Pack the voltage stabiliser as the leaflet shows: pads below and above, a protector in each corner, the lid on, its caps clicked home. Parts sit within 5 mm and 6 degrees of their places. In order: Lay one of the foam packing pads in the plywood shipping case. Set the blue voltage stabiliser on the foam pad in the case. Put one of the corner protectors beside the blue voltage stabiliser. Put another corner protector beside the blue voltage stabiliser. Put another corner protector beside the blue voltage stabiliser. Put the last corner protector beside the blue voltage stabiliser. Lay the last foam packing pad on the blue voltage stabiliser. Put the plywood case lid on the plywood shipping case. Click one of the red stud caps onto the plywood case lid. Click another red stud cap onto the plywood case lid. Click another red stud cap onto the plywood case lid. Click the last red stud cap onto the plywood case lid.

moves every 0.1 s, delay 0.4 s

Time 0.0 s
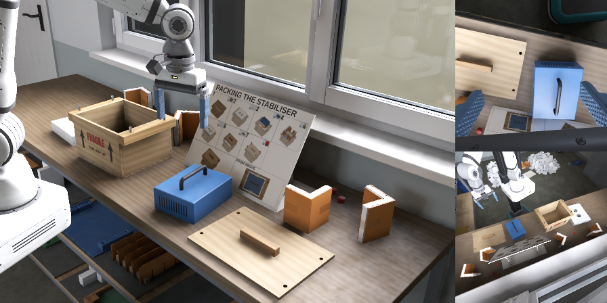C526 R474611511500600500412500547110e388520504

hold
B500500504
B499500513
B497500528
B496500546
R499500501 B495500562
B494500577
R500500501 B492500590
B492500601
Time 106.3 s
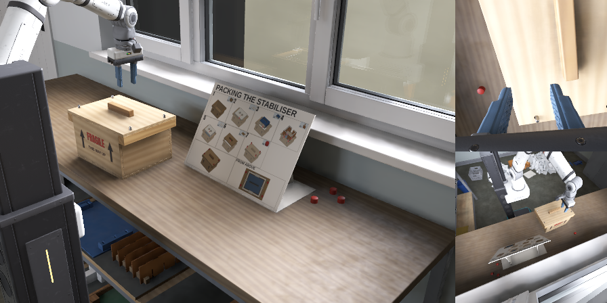C526 R416630650493599509423501436043e386545566

R509542537508511504500
R507547531508510503500
R507551527508509503500
R506552524508509503500
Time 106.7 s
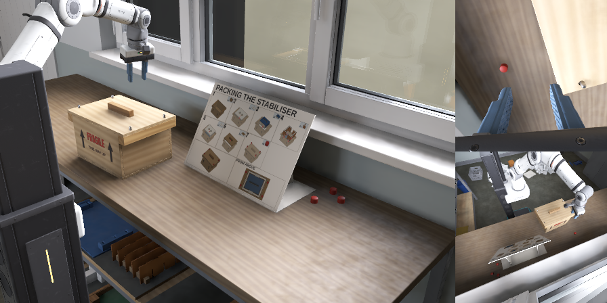C526 R420637672488597519415500447043e392562579

R506550522508509502500
R505547520507508502500
R504537516505507501500
R503527511504505501500
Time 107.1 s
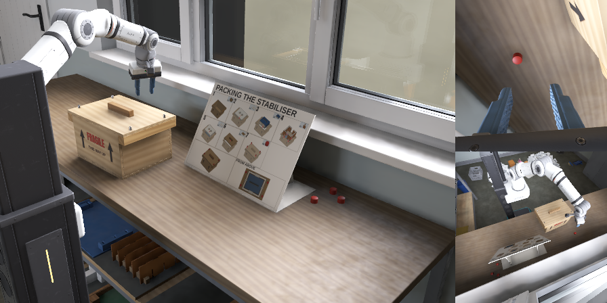C526 R423657685487594531408500460043e395576586

R502513505
hold
hold
hold
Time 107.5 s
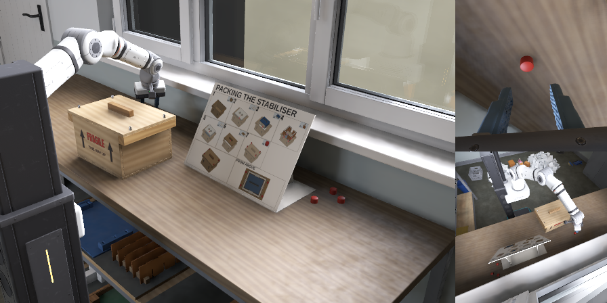C526 R425674693488591540405500470043e397588590

R498509506
R497518511
R497525510
R498524506
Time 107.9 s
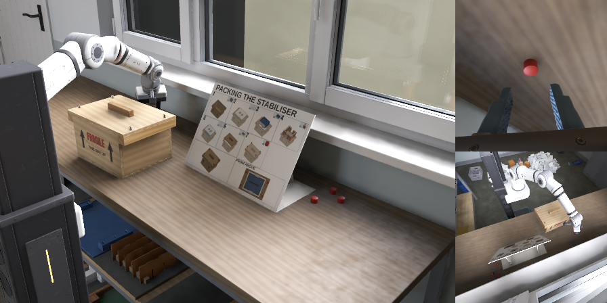C526 R425676694488590542404500471043e397589591

R499521503
R499518501
R500511500
R500504500
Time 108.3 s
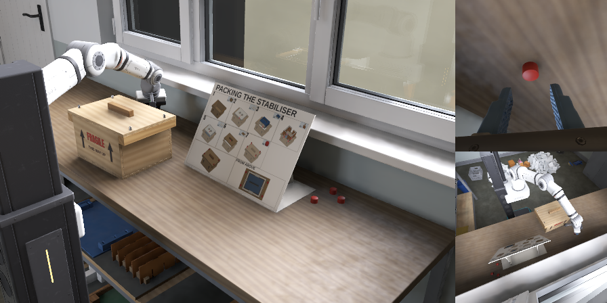C526 R424684697488590542404500471043e397599593

hold
R500499500500500500460
R500499500500500500460
R500500500500500500460
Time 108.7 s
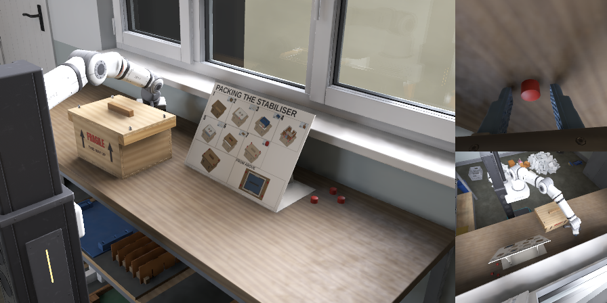C526 R424690698488590542404500471043e397602594

R500500500500500500467
hold
hold
hold
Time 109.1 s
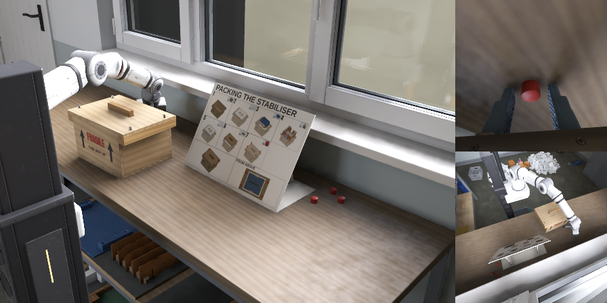C526 R424690698488590542404500471028e397603594

hold
R500489500
R499477499
R496463495
R493455492
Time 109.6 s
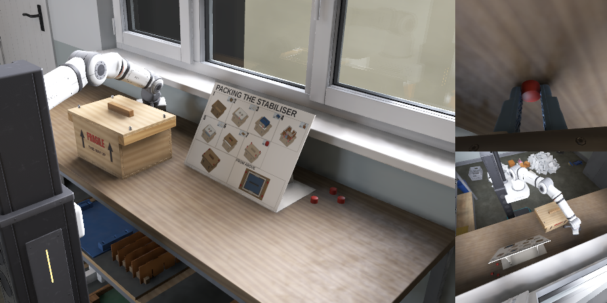C526 R424690698488590542404500471020e397603594

R491449490
R490449489
R489449488
R487450485
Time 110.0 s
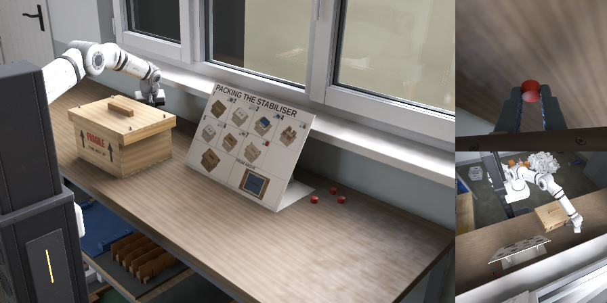C526 R422676696488590542404501471020e396590592

R483453480
R478458476
R473467470
R469477465
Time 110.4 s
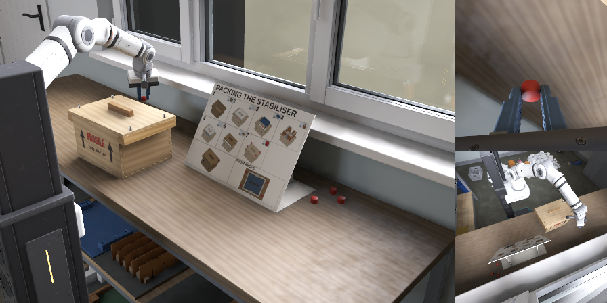C526 R418655691488590542404501471020e392571585

R467487464
R468494465
R475498473
R483499481
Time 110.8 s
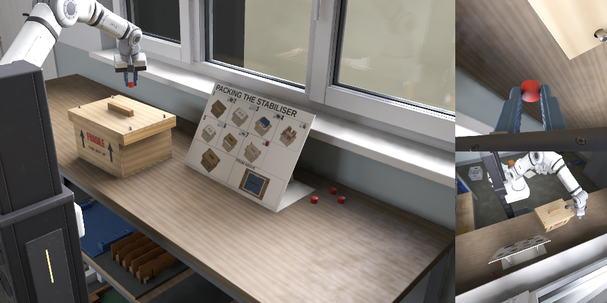C526 R407640678488590542404501471020e384551573

R492500491
R497501497
R500500500
hold
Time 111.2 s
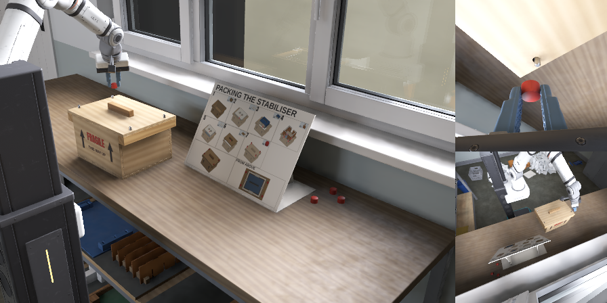C526 R396639666488590542404501471020e378541564

R500501500
R500507500
R500512500
R501513500
R501511500
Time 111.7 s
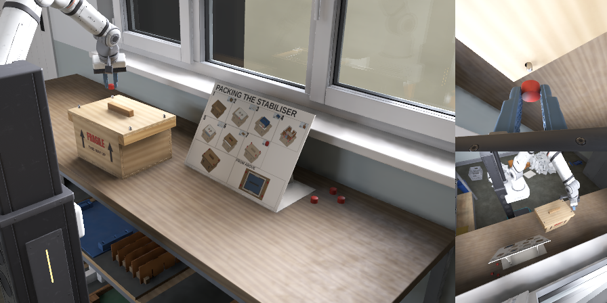C526 R395639665488590542404500471020e378541564

R500509500
R500508500
R500508500
R500509500
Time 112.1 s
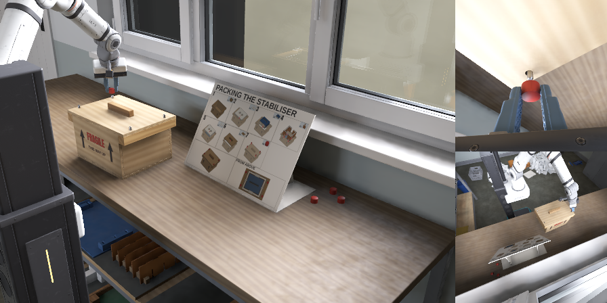C526 R396644665488590542404500471020e379543566

R500509501
R499508502
hold
hold
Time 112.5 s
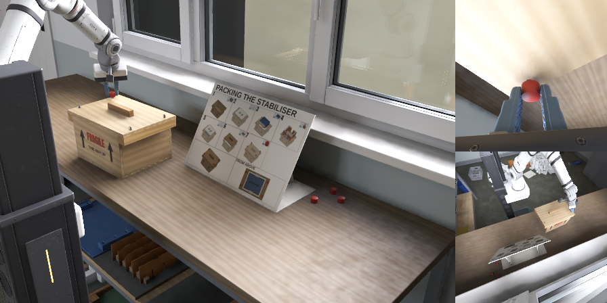C526 R396648665488590542404500471020e379544567

R500503501
R500499501
R500498500
hold
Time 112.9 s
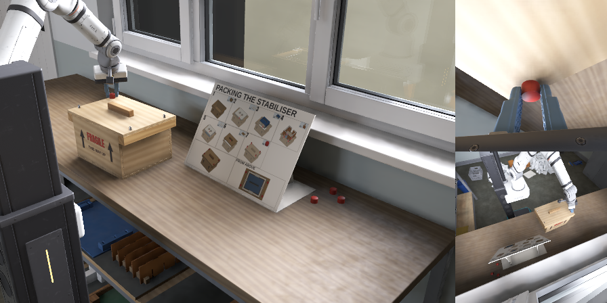C526 R396648665488590542404500471020e379544567

hold
R500498500500500500518
hold
hold
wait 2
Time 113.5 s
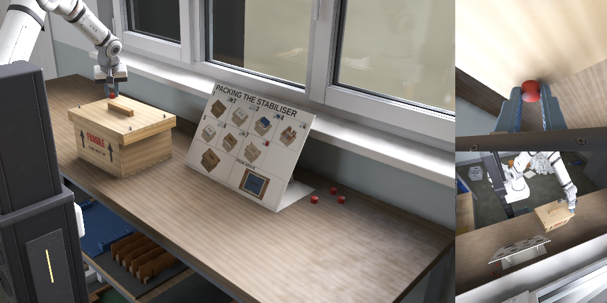C526 R396648665488590542404500471020e379544567

hold
hold
R500500500
hold
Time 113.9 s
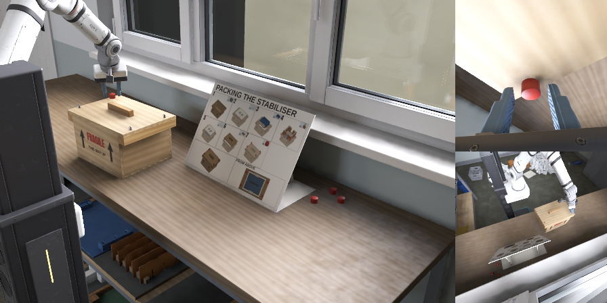C526 R396647665488590542404500471038e379544567

hold
R500489500
R503479498500500500504
R517478491
R532485482499501499500
R543493477498501499500
R546498475
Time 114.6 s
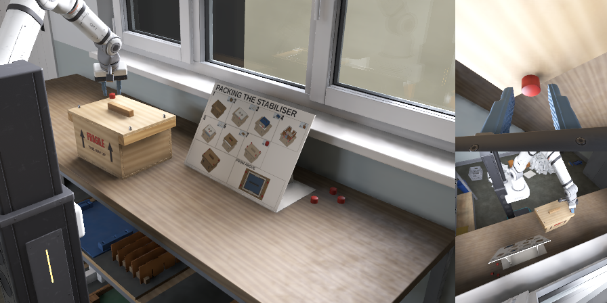C526 R396643665488590542404500471038e379542565

R548500475498500500500
R548501474
R546500475498500499500
R543500477
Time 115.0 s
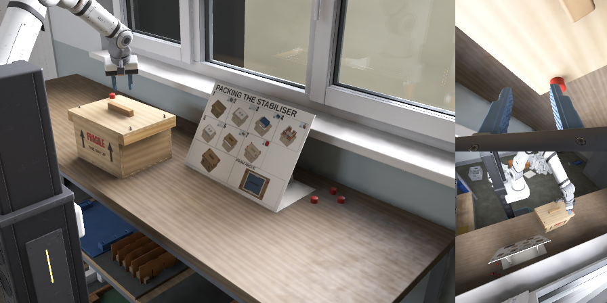C526 R412639656489591541404501472042e385540560

R534500483
R523500488499501500500
R511500494
R503500498
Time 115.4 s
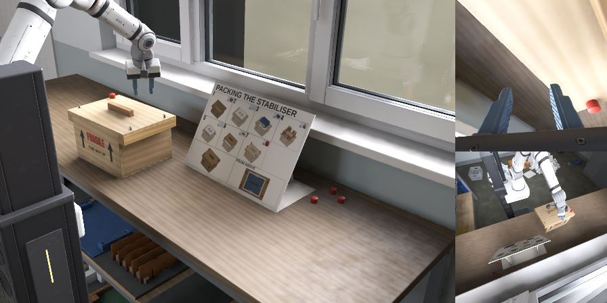C526 R432639646489592538404501472042e394541556

hold
hold
hold
B496500500
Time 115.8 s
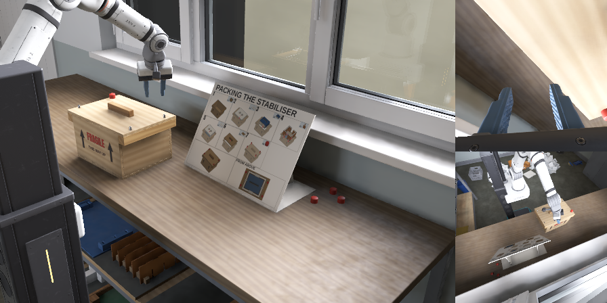C526 R438639643490592538404500472042e397541555

B489500500
B481500501
B474500501
B467500502
B460500503
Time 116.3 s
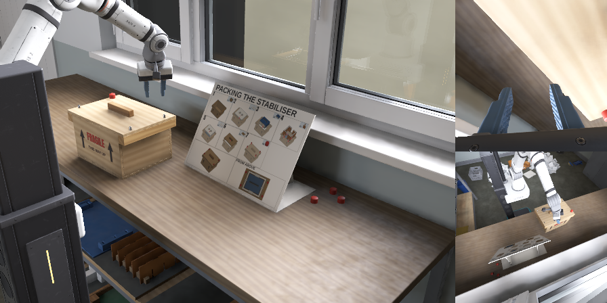C526 R440639642490592537404501472042e398541554

B454500504
B450500504
B447499505
B446499506
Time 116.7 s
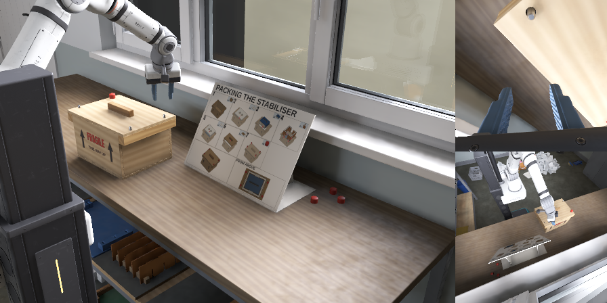C526 R449639632490592537404501472042e408541544

B445499506
B445499505
B448499505
B451499504
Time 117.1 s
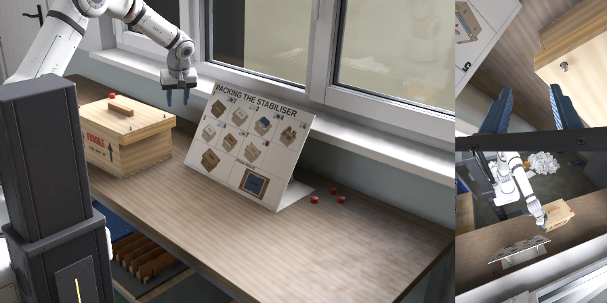C526 R464639616490592538404501472042e423541528

B455499503
B461499502
B468498501
B475498500
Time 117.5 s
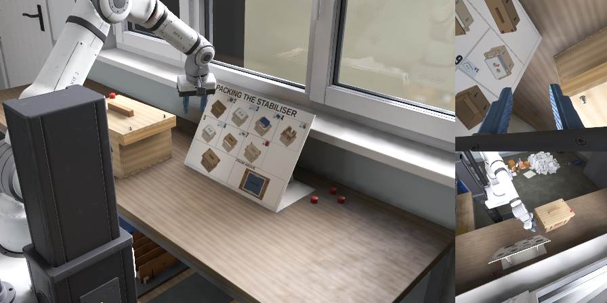C526 R478639601489592537404500471042e437541513

B483498497
B491498496
hold
hold
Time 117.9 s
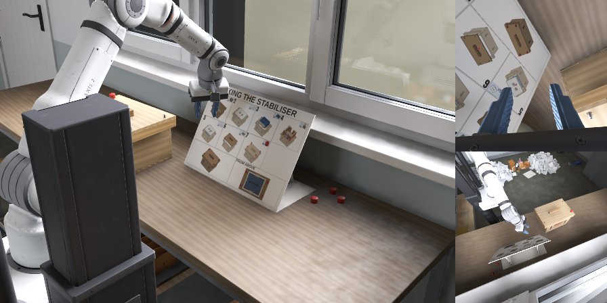C526 R486639592489592537405500470042e446541503

hold
R502499499 B500500500
R508493496
R517485492
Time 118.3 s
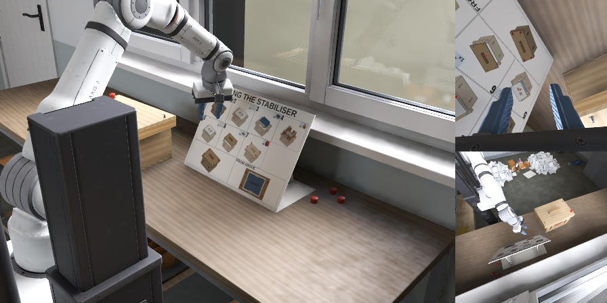C526 R487639590489592537405500470042e448541501

R527477486499500500500
R535472482
R542471480499500500500
R545474478499500499500
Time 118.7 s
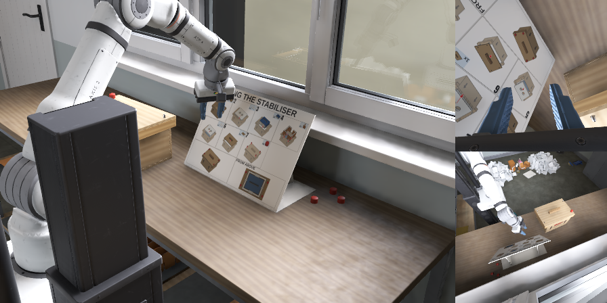C526 R491636589489592537405501470042e449541500

R547480478
R548484477499501500500
R550489476498501500500
R550494476
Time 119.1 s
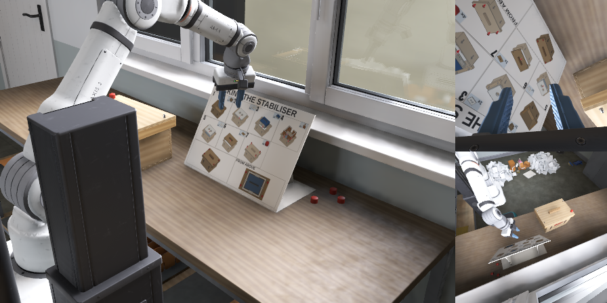C526 R508625580489593536405501470042e455541495

R550498476499500499500
R550500476499500499500
R551502476
R550505476499500499500
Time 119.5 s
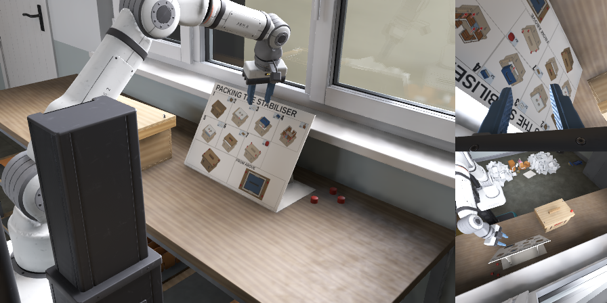C526 R529619571490593534404500471042e466546493

R548514476
R543524479499501500500
R533537484498501500500
R523547490
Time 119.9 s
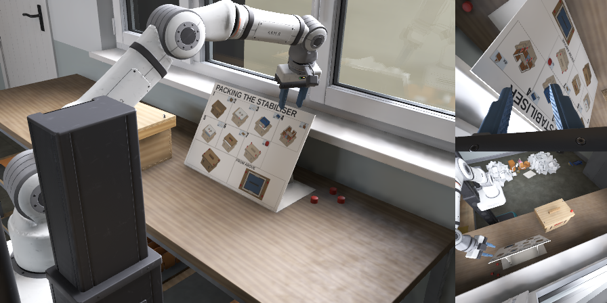C526 R551620561490594533404501470042e479557491

R512553495499500499500
R505555498499501499500
R500556499
R499555500499500499500
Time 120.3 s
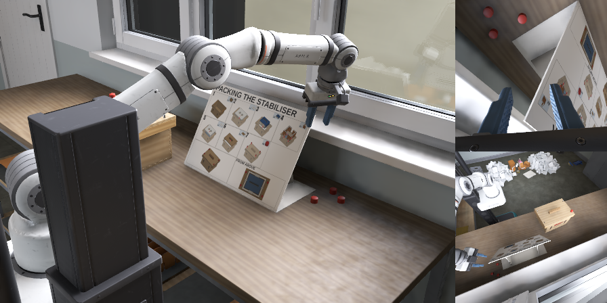C526 R566635554490595531404500471042e490573491

R500554500499500499500
R501550500499500499500
R500539500
R500527500
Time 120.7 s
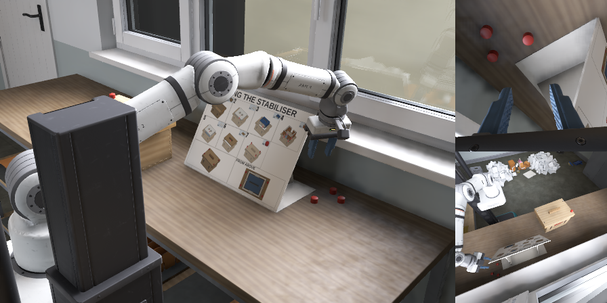C526 R567658553491595530404500471042e493580493

R499513500
R500504500
hold
hold
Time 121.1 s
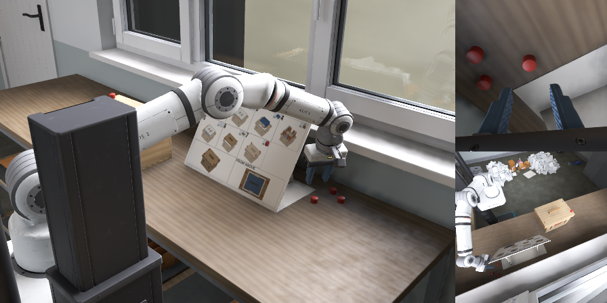C526 R567676553492595529404501471042e496588494

R499509502499501500500
R499518504
R500524504
R501522502
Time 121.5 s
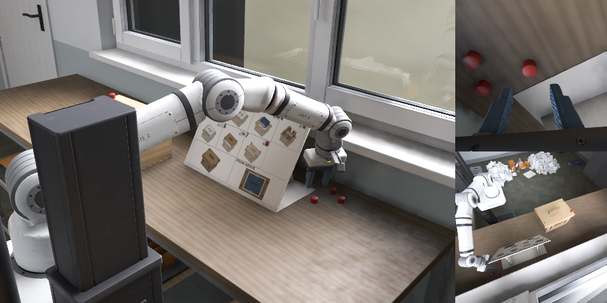C526 R567677553492595529404501471042e496589494

R500520500
R499517500
R499511500
hold
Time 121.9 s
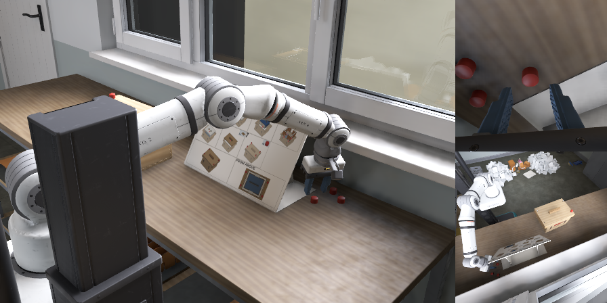C526 R567685554492596528404500472042e497595496

R500500500
R500500500500500500460
R500500500500500500460
R500500500500500500460
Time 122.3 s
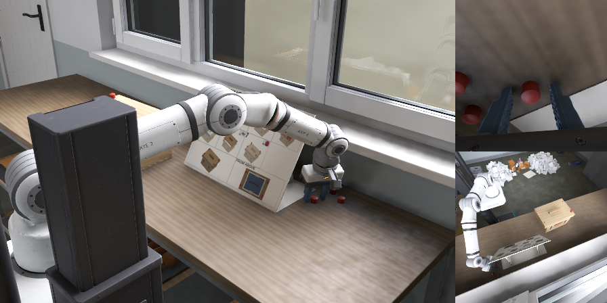C526 R567690554492596528404501472042e497597496

R500500500500500500465
hold
hold
hold
hold
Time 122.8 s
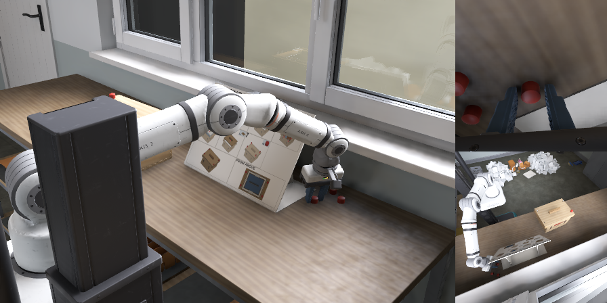C526 R567690554492596528404501472022e497598496

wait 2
R500489500
R499476498
R496464490
R492458481
R490453476
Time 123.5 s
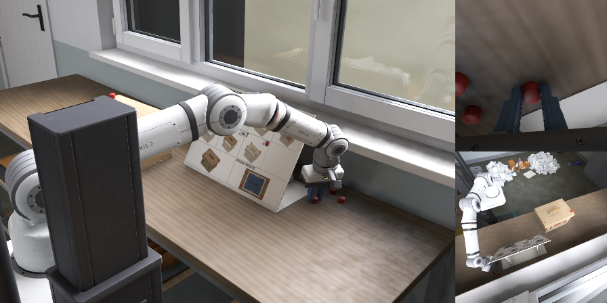C526 R567689554492596528404500472021e497597496

R489452474
R489453473
R488453474
R483454477
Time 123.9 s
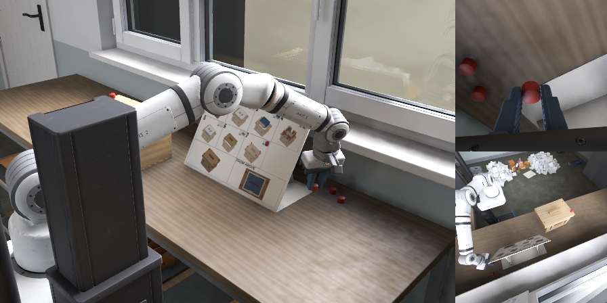C526 R564672548493596529404501472021e494579491

R476456482
R466462491
R458470501
R452482512
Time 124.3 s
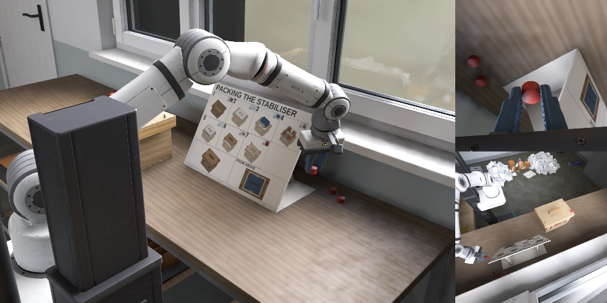C526 R559652537493596529404501472021e486561483

R450491520
R450497524
R451499524
R451500524
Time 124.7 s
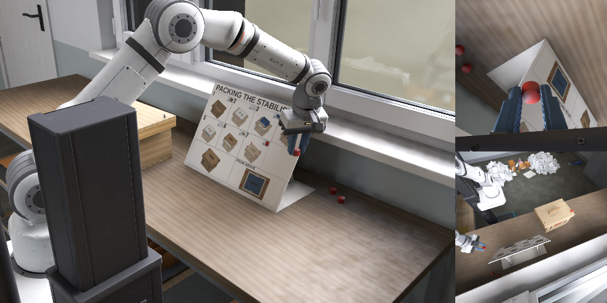C526 R542640536493596528404501472021e472545480

R451500525
R450499525
R451499524
R451499524
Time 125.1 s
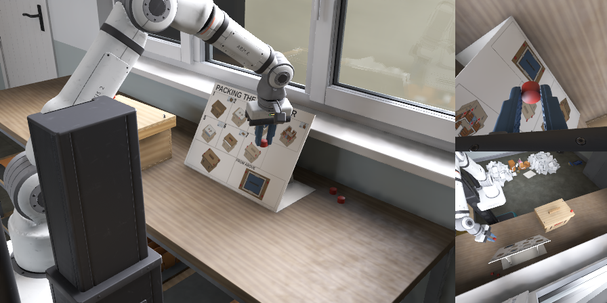C526 R521639546493596528404501472021e460537482

R451500525
R451500525
R451500524
R451500524
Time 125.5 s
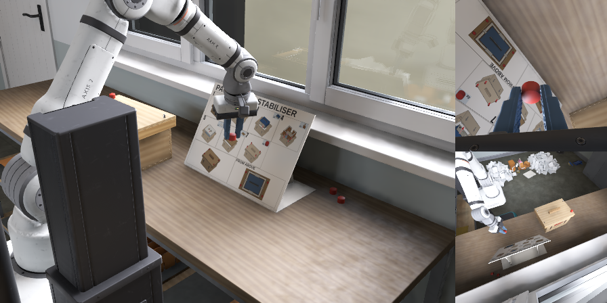C526 R500639556493596528404501472021e449532485

R451500524
R451499525
R451499524
R451500524
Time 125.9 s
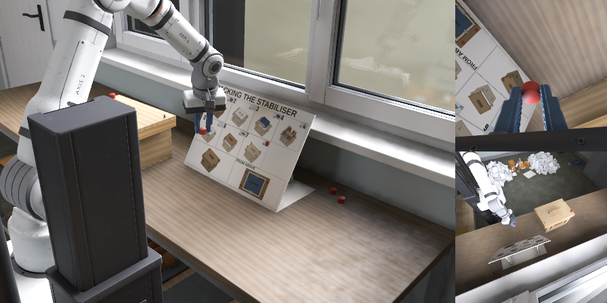C526 R478639566493596528404501472021e439530487

R451500524
R451500525
R451499525
R453500523
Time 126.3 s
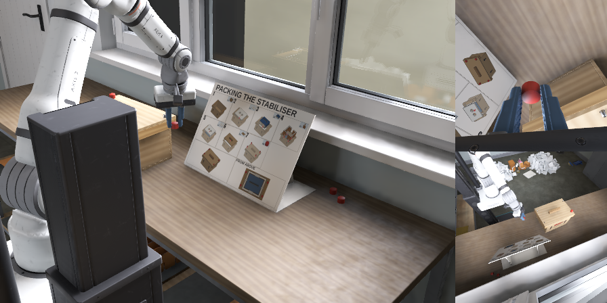C526 R457639576493596528404501472021e431529491

R457499521
R466499517
R477500512
R488500506
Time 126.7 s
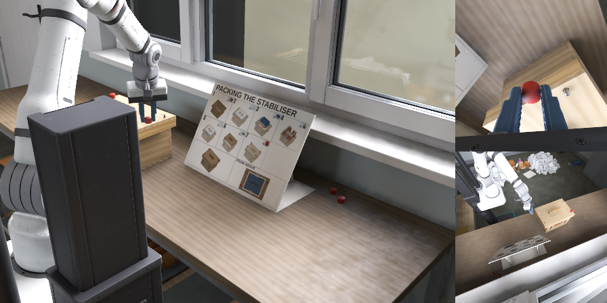C526 R437639586493596528404501472021e423530496

hold
hold
hold
R501507499
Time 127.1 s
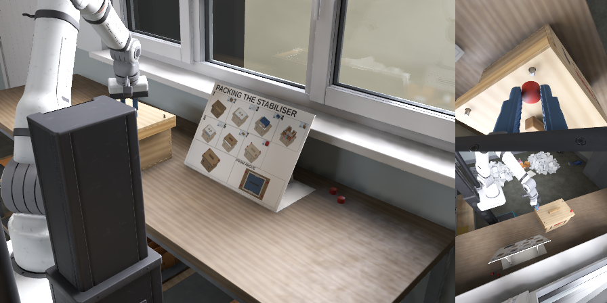C526 R426639591492596528404501472021e419532499

R501513498
R501513498
R501510499
R501509500
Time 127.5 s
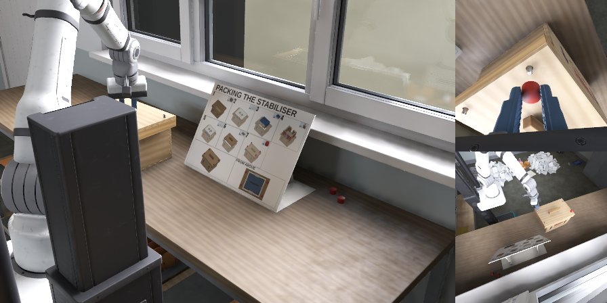C526 R426640591492596529404501472021e419532499

R500509500
R500508500
R500508500
R500509500
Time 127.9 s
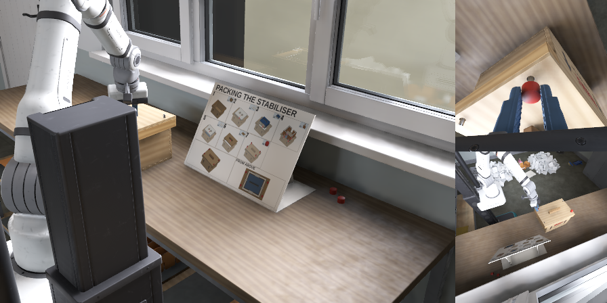C526 R426645591492596529404501472021e420533501

R500508501
R500507501
hold
hold
